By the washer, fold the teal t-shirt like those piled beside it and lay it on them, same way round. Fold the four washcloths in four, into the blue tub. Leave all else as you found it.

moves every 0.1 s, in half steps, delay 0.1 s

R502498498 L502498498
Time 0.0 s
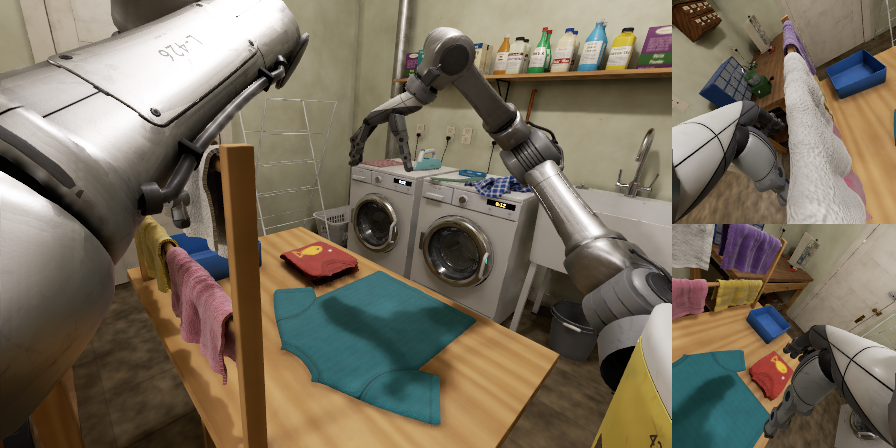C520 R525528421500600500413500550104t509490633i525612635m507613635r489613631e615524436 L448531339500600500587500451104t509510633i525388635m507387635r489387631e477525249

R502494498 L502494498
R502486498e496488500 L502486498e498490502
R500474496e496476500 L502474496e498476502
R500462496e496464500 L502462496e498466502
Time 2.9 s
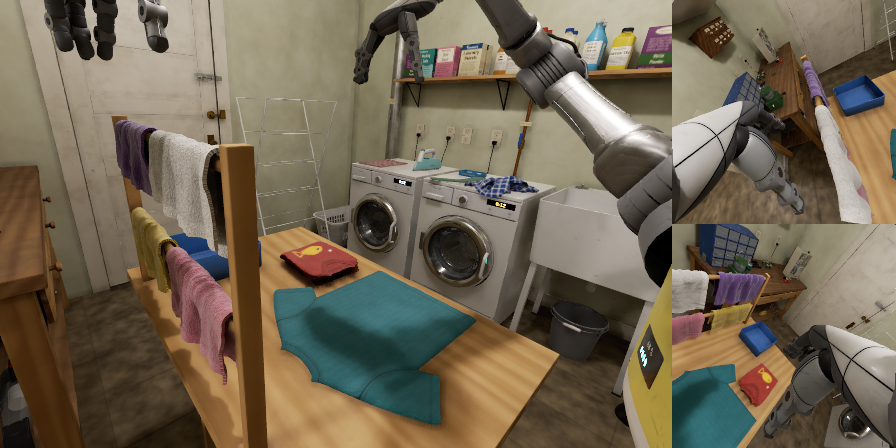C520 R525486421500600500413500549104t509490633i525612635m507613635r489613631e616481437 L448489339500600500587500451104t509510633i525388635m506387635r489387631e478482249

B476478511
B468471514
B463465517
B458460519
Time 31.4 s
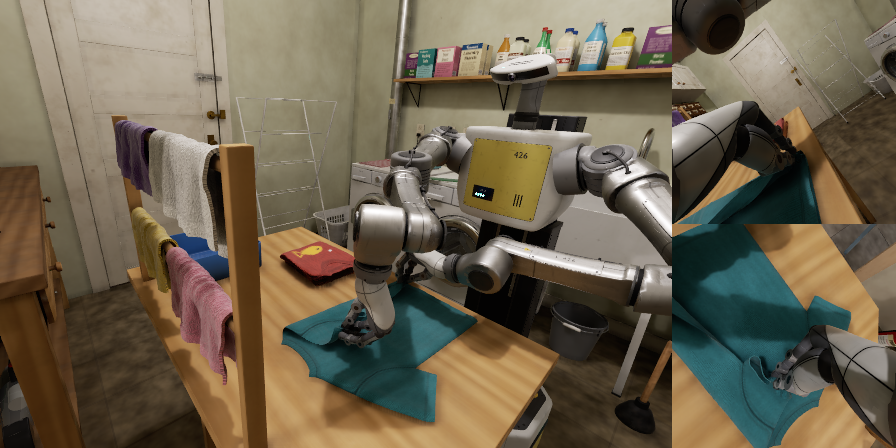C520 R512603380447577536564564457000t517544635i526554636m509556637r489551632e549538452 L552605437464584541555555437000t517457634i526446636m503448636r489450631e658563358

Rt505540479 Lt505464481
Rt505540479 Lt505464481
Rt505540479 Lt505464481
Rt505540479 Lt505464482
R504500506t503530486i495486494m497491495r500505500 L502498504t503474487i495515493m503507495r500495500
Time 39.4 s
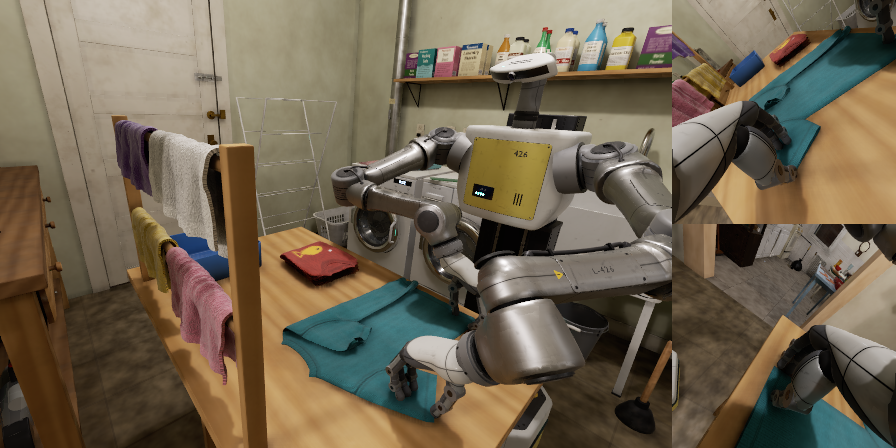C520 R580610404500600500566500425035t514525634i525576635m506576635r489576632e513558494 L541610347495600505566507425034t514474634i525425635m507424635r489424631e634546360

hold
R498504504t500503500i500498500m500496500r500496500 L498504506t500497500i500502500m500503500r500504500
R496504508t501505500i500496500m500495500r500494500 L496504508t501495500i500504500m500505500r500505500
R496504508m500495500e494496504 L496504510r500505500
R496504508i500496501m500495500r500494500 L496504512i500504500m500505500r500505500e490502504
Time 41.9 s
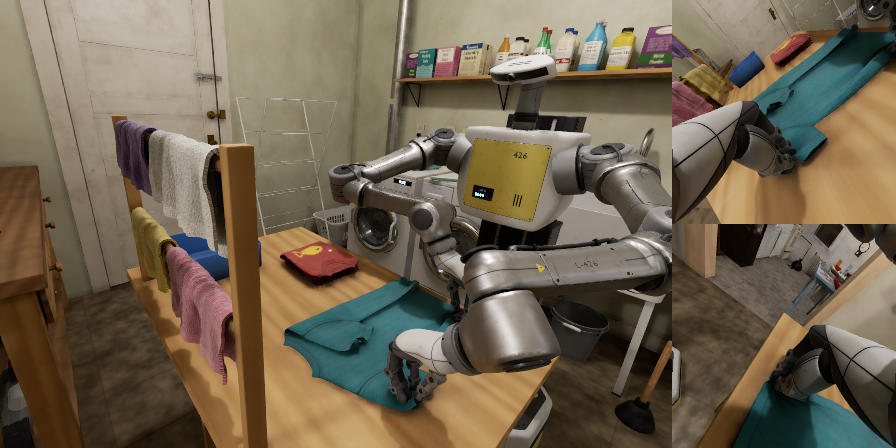C520 R577610407500600500566500425000t517541635i526555636m506554635r489551632e511557497 L537610351495600505566507425000t517460635i525447635m506448636r489448632e632546361

Rt505538481 Lt505461480
Rt505538481 Lt505461481
R500502504t505538481 L502500504t505461481
R500498504t505538481 L502494504t505461481
R500496504t505538481 L500488504t505461481
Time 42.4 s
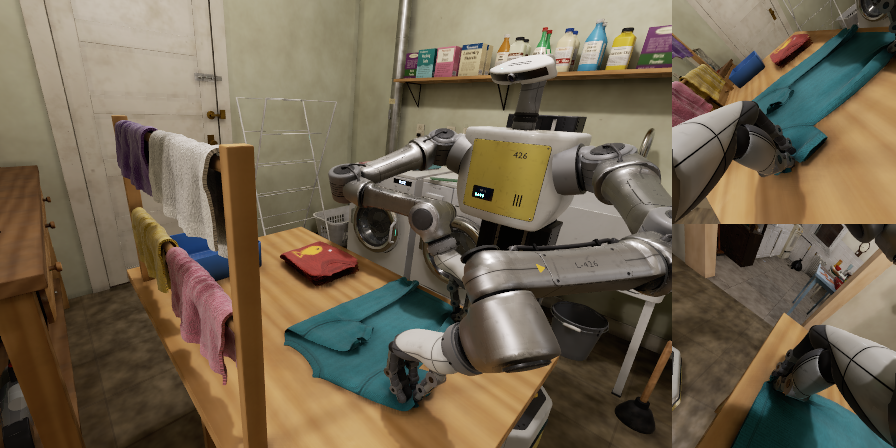C520 R577610407500600500566500425000t517541635i526554636m506554635r489551632e511557498 L537610351495600505566507425000t517459635i525446636m508447636r489448632e632545360

R500492504t505538481 L500480506t505461481
R500488506t505538481 L500474508t505461481
R498484506t505538481 L498470508498500498500t505461481
R496482506t505538481 L494464512496500496500t505461481
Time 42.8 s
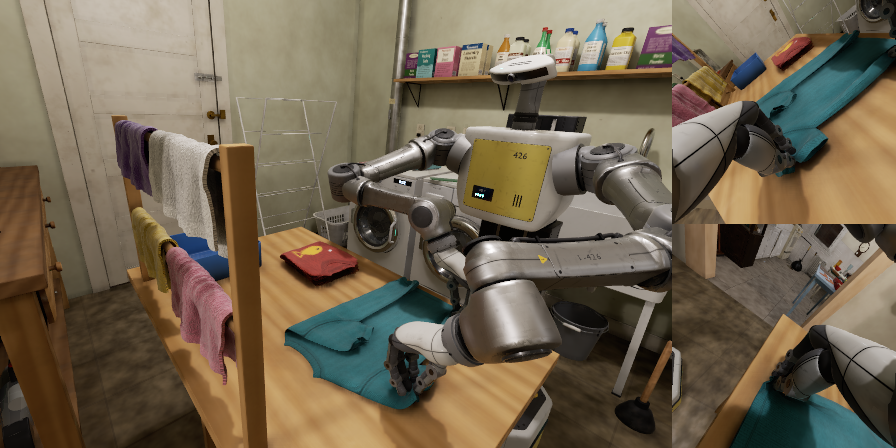C520 R577608407500600500566500425000t517541635i526554636m506554635r489551632e510556498 L537605351496600504566506425000t517459635i525446636m508447636r489448632e633543360

R496482506t505538481 L490458516494500496500t505461481
R496484508t505538481 L486456520492502494500t505461481
R496486510496500496500t505538481 L484456522490502492500t505461481
R494488510490500492500t505538481 L477458530488502490500t505461481e464466515
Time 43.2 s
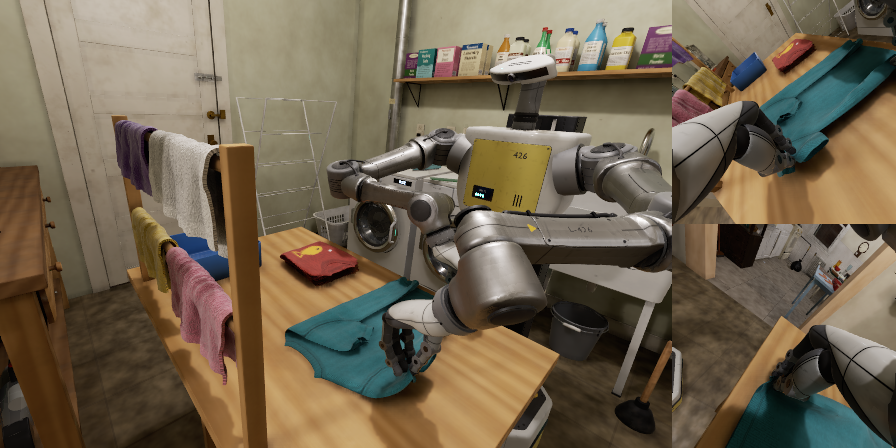C520 R576605408501600499566498425000t517541635i526554636m506554635r489551632e509554500 L534597354501600499565499424000t517459635i525446636m509447637r489448632e630537360

R494488512486500488500t505538481 L471460537488504490500t505461481e458462519
R494490512484500488500t505538481 L465464543486504490500t505461481
R492492512484500486500t505538481 L463468547486504488500t505461480
R492492510484500486500t505538481 L461474549486506488500t505461480
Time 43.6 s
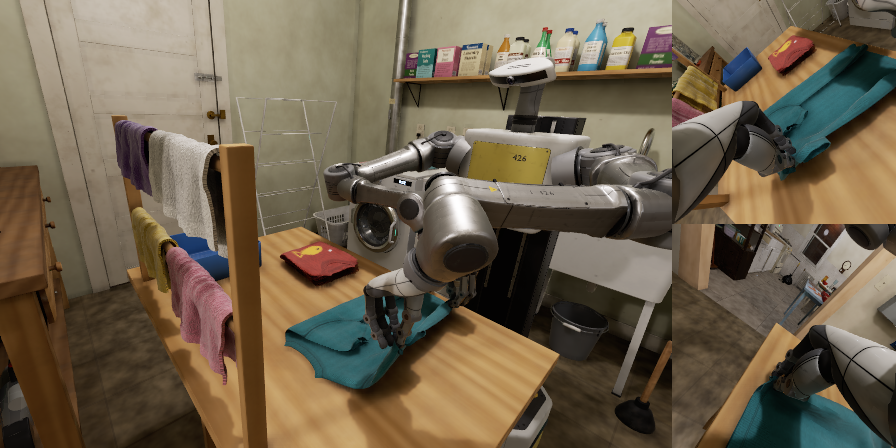C520 R575603409509599489565486426000t517541635i526554636m506554635r489551632e507558506 L528590361507599490563488424000t517459635i525446636m509447637r489448632e624531363

R494498512484500486500t505538481 L463486549486506490500t505461480
R494500512484500486500t505538481 L463496549486508490500t505461480
R492502512486500488500t505538481 L463504547486510492500t505461480
R492504512486500488500t505538481 L463510547486510492500t505461480
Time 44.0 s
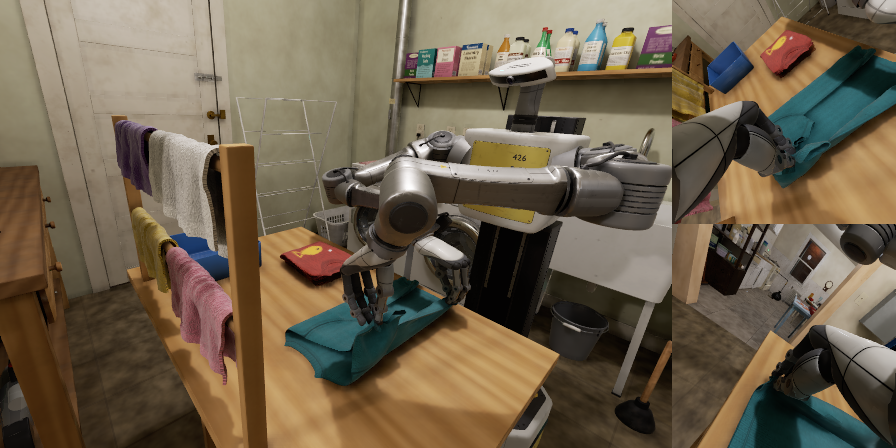C520 R573602411520595477563470428000t517541635i526555636m506554635r489551632e506564518 L519588372515596479557474422000t517459635i525446636m509447637r489448632e609527373

R494504512486500488500t505538481 L463514547486510492500t505461480e437498559
R494504512488500488500t505538481 L467514543486510492500t505461480
R494504510488500490500t505538481 L473516539488510494500t505461480
R496508508490500490500t505538481 L477520534490510494500t505461480
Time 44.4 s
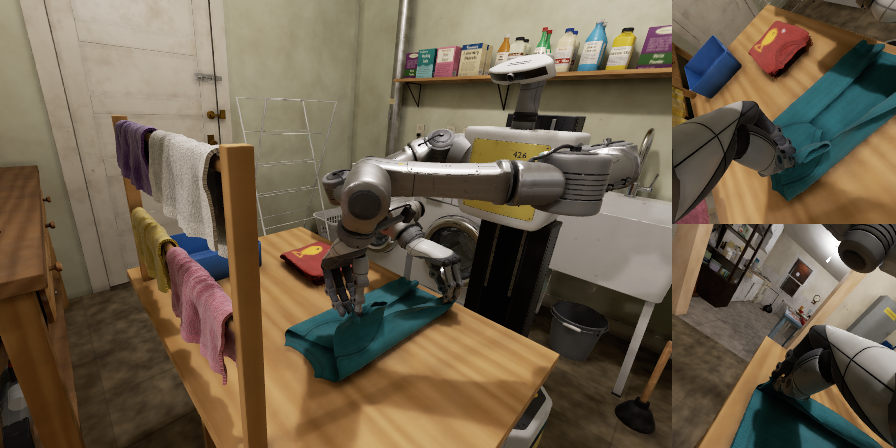C520 R572603413528591468560458432000t517542635i526555636m506554635r489551632e507567525 L512592381519593468549463421000t517459635i525446636m509447637r489448632e598527384

R496506506490500492500t505538481 L479518528492508496500t505461480
R496506508492500494500t505538481 L483518524492506498500t505461480
R498506508494500494500t505538481 L488520522492506498500t505461480
R498506506494500496500t505538481 L492520520494506498500t505461480
